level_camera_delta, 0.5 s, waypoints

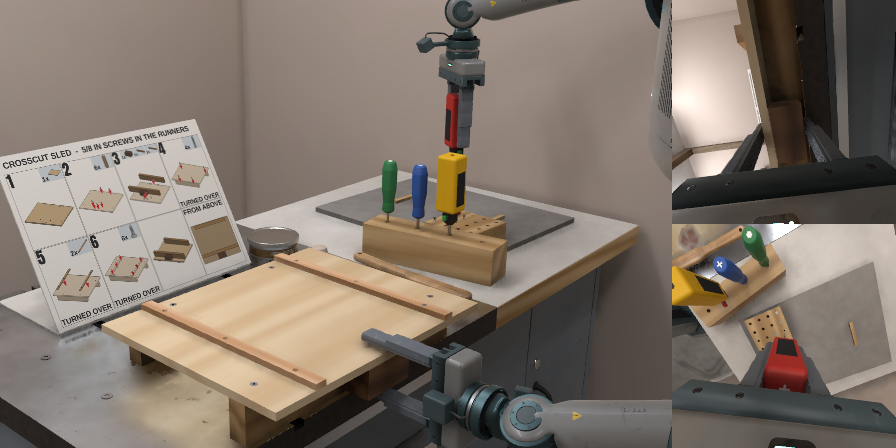R 254 411 1751, 1 100 0, -25 0 97, 42. L 57 581 1102, -73 0 68, 0 100 0, 70. Base. Camera 624, 0 32 95, 100 -1 0

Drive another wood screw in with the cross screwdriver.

R481435454500502500490 L500500500500500500500
